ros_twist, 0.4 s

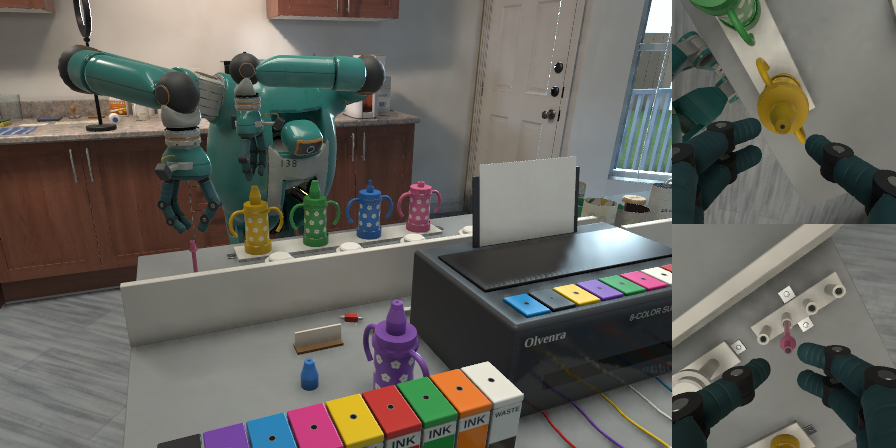R 460 -419 188, 0 1 -100, -70 -71 0, 20, tips 0 -19 145, 12 18 146, -12 17 146. L 258 -203 217, 0 1 -100, 71 -70 0, 32, tips 0 25 145, 12 -25 147, -12 -24 147. Base. Camera 1288 -659 491, -78 53 -35, 56 83 0

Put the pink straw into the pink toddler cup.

right_twist: {linear: {x: 0.001, y: 0.000, z: -0.002}, angular: {x: 0.00, y: 0.00, z: 0.02}}
right_gripper: {position: 0.020}
right_thumb: {thumb_x: 0.000, thumb_y: 0.000, thumb_z: 0.000}
right_index: {index_x: 0.000, index_y: 0.000, index_z: 0.000}
right_middle: {middle_x: 0.000, middle_y: 0.000, middle_z: 0.000}
left_twist: {linear: {x: 0.001, y: 0.000, z: 0.022}, angular: {x: 0.00, y: 0.00, z: 0.00}}
left_gripper: {position: 0.035}
left_thumb: {thumb_x: 0.000, thumb_y: 0.000, thumb_z: 0.000}
left_index: {index_x: 0.000, index_y: 0.000, index_z: 0.000}
left_middle: {middle_x: 0.000, middle_y: 0.000, middle_z: 0.000}
cmd_vel: {linear: {x: 0.000, y: 0.000}, angular: {z: 0.000}}
